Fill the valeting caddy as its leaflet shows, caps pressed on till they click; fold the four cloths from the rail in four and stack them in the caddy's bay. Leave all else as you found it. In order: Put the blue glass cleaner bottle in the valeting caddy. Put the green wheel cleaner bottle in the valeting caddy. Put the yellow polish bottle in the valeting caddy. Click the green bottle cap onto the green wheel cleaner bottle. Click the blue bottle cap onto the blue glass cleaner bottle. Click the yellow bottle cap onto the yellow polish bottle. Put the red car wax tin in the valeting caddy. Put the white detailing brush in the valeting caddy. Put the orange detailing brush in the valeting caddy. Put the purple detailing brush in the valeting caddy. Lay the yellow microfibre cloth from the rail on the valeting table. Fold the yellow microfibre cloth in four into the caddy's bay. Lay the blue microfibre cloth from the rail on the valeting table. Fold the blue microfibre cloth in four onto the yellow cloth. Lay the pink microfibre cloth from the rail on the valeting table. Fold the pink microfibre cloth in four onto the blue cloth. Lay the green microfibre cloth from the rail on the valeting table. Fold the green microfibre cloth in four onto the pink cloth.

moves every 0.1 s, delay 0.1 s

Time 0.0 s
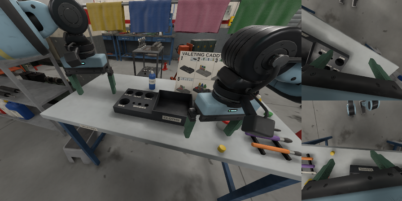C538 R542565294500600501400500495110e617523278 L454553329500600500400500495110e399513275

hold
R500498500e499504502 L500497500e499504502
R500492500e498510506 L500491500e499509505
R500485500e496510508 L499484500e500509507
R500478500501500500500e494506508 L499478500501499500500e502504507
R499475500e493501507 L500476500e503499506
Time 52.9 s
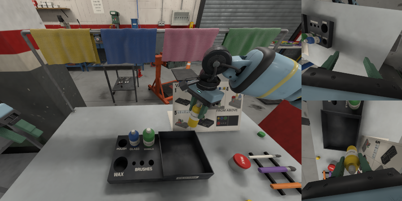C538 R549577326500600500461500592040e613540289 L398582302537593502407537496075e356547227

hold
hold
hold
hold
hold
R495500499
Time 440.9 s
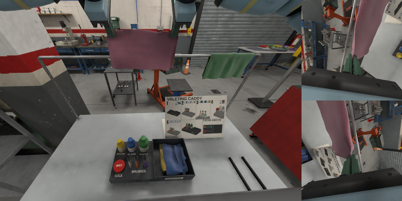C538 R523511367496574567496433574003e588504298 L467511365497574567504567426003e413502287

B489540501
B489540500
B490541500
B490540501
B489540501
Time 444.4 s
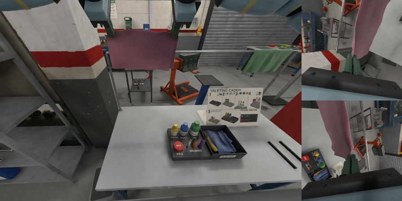C538 R523511367496574567496433574003e586504297 L467511365497574567504567426003e411502287

R499505500 L499505500
R497511500 L497511500
R495522501 L495522501
R493531502 L493531502
R491540503 L490539503
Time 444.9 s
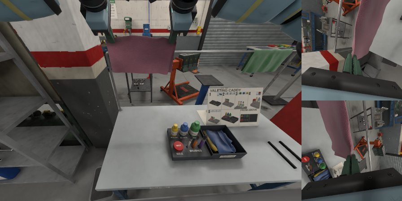C538 R522517367496574567496433574003e587506298 L465517365497574567504567426003e408505287

R489544502499500500500 L489544503e481518501
R489546502 L489546502499500500500e482518500
R489546501 L489546502e483519501
R490548501499500500500 L489547502e484521502
R490548502 L489547502e485522501
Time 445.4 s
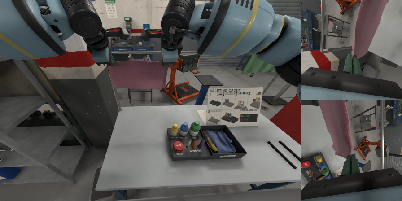C538 R516541369497575566496434575003e588515303 L459542366497575566504566425003e398515288

R489544502 L490543502500501500500e486520500
R489546502 L489546502e488521500
R490550502499500500500 L489549502e489523501
R489544502 L489544503500500500500e490521500
R489548502 L489548502e491522501
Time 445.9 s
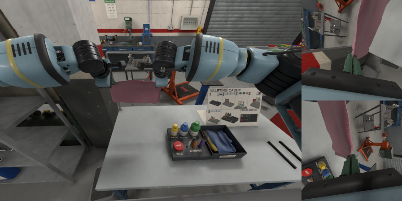C538 R510566370497575566496434575003e586526308 L453566368497575566503566425003e391526288

R490547502 L489547502e492522501
R489544502500500500500 L489545502500500500500e493522499
R490546501 L489546502e494522500
R490546501 L489546502e495522500
R491547502499500500500 L489547502499500500500
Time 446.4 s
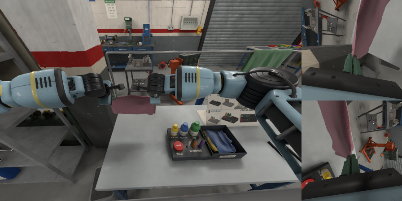C538 R505592371497576565496435576003e580538312 L447592369497576565504565424003e387538288

R491539501 L491540501e495528498
R493538499 L492539499e495535497
R495538496 L494538496e496538495
R497536494 L495536494e496538494
R499534492 L497534493e498537492
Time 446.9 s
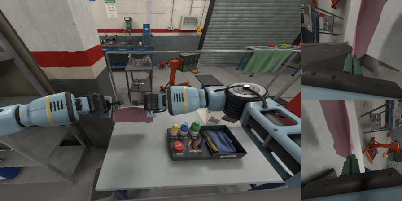C538 R501614371497576564497436576003e574551314 L444614368498577564503564423003e384555287

R500534490 L499534491500500501500e499536492
R500528490 L499528490e500531491
R501529488 L500529487e499529490
R501524486 L500523486e498525489
R502522483 L500522483e498523487
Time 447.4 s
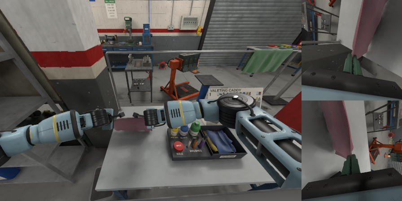C538 R501630365497576564497435576003e573560313 L444630362498577564503564423003e383572282

R502521481 L500521481e498522486
R501519480 L500519481e498522485
R501520480 L500519480500499500500e498522485
R501519480 L500519481e498521484
R502518480 L500518481e499520483
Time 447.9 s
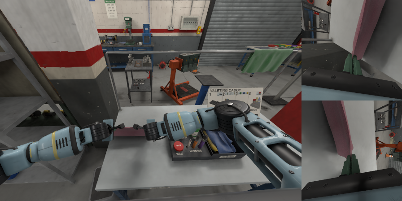C538 R501641355497576564497436576003e573567312 L444641352498577564504564423003e382584275

R502518480 L500518480e500520482
R501518481 L500518480500500501500e500520481
R501518481 L500518481e501519481
R501516481 L500517481e501518481
R501515480 L500516481e500517480
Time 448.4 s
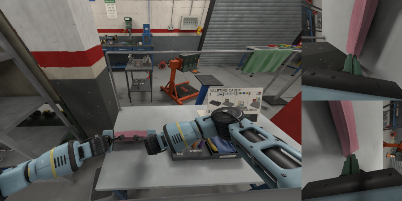C538 R502651345497576565497435576003e573574311 L444650342498577564503564423003e382595265

R501515479 L500515480e501517480
R502513481 L500512480e501515479
R502511482 L500511481e501514479
R501510482 L500511482e502513479
R501507482 L500508482e502512480
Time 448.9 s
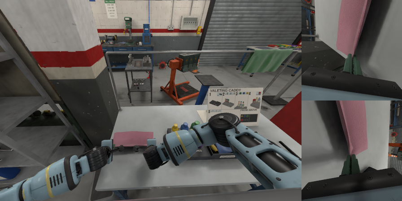C538 R502658334497576564497436576003e572580308 L445658331498577564503564423003e382604254

R501504483 L500504483e502511480
R502503484 L500503485e502509483
R502501488 L500501488e501506487
R501501492 L500500492e501505490
R501501495 L499501495e502504492
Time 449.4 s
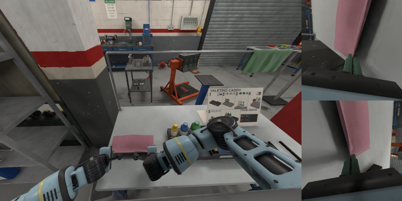C538 R502659326497576564497435576003e571583307 L445659323498577564503564424003e383609244

L499500498
L500500499500500501500
hold
hold
R501500500500500500517 L499499501500500500517
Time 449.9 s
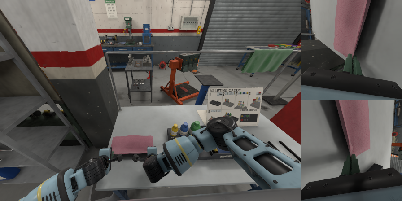C538 R502660325497576564497435576003e571584307 L445660322498577564503564423003e383610242

hold
hold
hold
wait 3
R500499499 L501499498
R500498496 L501498495e503505493
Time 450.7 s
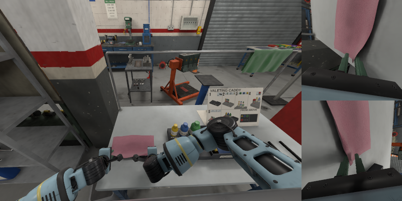C538 R503660325497576564497435576020e571584307 L445660323498577564503564423020e383609242

R500495491 L500496491e504507486
R500493488499500499503 L500494488500500500503e503506485
R501491489498499498500 L501491487499500502500e502503491
R501492492497498496500 L503492488496501504500
R502491501494496493500 L505492493493503507500
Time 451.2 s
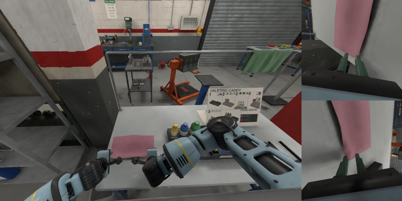C538 R503657320497577563495437577023e571583307 L445657318497577564502564423023e384612237

R502492508491494489504 L506494496489505510504
R503492512490493488500 L507494497488505511500
R502492511489492488500 L507493498488505511500
R503491510489492488500 L507493497488505512500
R502491510490493489504 L506493498488505512504
